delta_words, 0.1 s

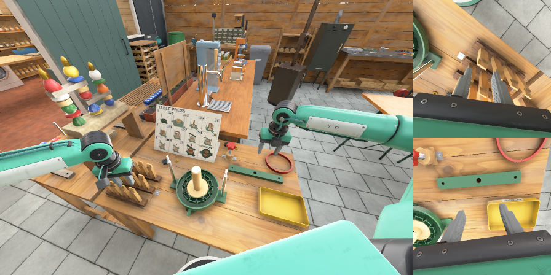R 279 471 423, 0 100 0, 98 0 -18, 60. L -321 499 286, 1 100 1, -99 1 -16, 35. Base. Camera 693, 0 67 74, 100 0 0

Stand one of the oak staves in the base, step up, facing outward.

R right 0 L left 1 down 22 away 2 cw 16 B500500500
